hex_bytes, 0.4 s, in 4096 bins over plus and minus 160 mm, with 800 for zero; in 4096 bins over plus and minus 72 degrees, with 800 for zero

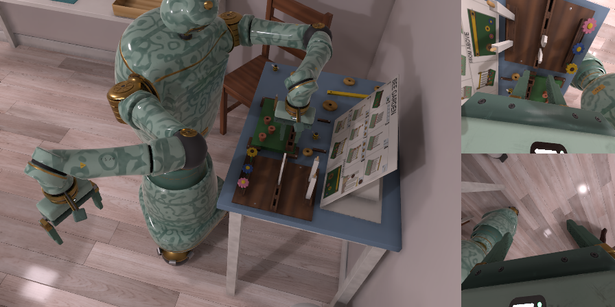R -343 811 473, 0 100 0, -59 0 -81, 110. L 205 864 812, -1 100 2, -97 -1 26, 34. Base. Camera 1038, 2 76 65, 100 -3 0

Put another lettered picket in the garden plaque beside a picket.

800800800800800800000AAF81998180B8007FFA98800800800
